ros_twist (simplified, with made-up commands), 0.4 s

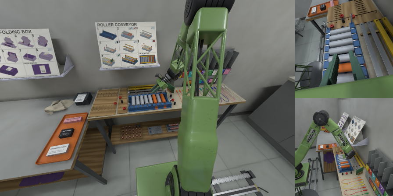R 684 46 104, -6 75 -66, 100 7 0, 29. Base. Camera 23 182 627, 74 -11 -66, -15 -99 0

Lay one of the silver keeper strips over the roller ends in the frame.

twist: {linear: {x: 0.179, y: 0.023, z: -0.097}, angular: {x: 0.11, y: 0.01, z: -0.13}}
gripper: {position: 0.029}
cmd_vel: {linear: {x: 0.000, y: 0.000}, angular: {z: 0.000}}
